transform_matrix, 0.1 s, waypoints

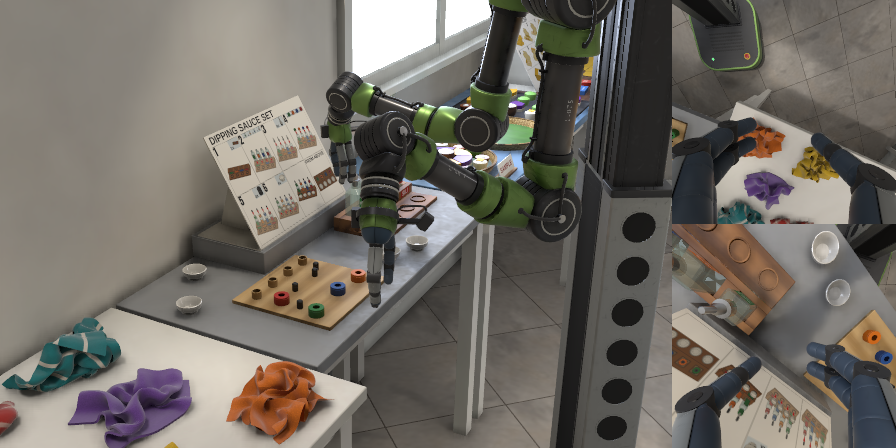R 443 -454 186, -5 7 -100, -32 94 8, 48, tips 0 -33 145, 12 33 146, -12 32 146. L 388 398 313, 0 0 -100, 17 99 0, 59, tips 0 38 145, 12 -38 146, -12 -38 146. Base. Camera 448 1646 968, 0 -92 -40, -100 0 -1
right matrix: -0.945 -0.323 -0.051 0.443 -0.326 0.943 0.067 -0.454 0.026 0.080 -0.996 0.186; gripper: 0.048; thumb: 0.000 -0.033 0.145; index: 0.012 0.033 0.146; middle: -0.012 0.032 0.146
left matrix: -0.986 0.168 -0.003 0.388 0.168 0.986 0.003 0.398 0.003 0.003 -1.000 0.313; gripper: 0.059; thumb: 0.000 0.038 0.145; index: 0.012 -0.038 0.146; middle: -0.012 -0.038 0.146
base: 0.000 0.000 0.000

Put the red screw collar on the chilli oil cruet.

right matrix: -0.940 -0.338 -0.055 0.484 -0.341 0.937 0.080 -0.353 0.025 0.094 -0.995 0.152; index: 0.012 0.034 0.146
left matrix: -0.986 0.168 -0.002 0.388 0.168 0.986 0.003 0.399 0.002 0.003 -1.000 0.313; index: 0.012 -0.038 0.147; middle: -0.012 -0.038 0.147
base: 0.000 0.000 0.001
